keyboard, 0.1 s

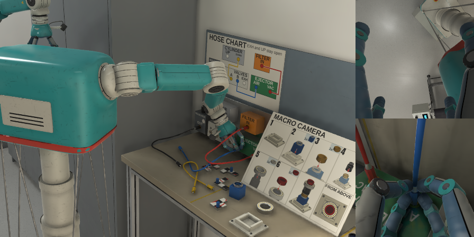R 275 776 1634, 53 82 -19, 8 18 98, 13, tips 0 -12 121, 12 0 122, 0 14 123, -14 0 123. L -522 407 1668, 1 100 0, 95 -1 -32, 126, tips 0 73 123, 73 0 123, 0 -73 123, -73 0 123. Camera 835, 1 37 93, 100 -3 0

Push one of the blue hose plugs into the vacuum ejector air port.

R> a3 f1 s3 x13
